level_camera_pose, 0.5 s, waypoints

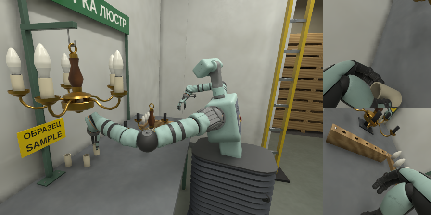R 203 377 1498, 0 100 0, -83 0 -55, 46, tips 13 10 105, 20 68 105, 5 68 106. L -351 428 814, 0 100 0, 54 0 -84, 24, tips 13 -20 104, 20 -56 105, 5 -57 106. Base. Camera 498, 0 24 97, 100 -2 0
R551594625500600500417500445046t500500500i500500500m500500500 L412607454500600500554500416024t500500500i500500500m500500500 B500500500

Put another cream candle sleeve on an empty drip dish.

Rt500499500 L418598476500600500554500416009t501490498i499504499m501505498
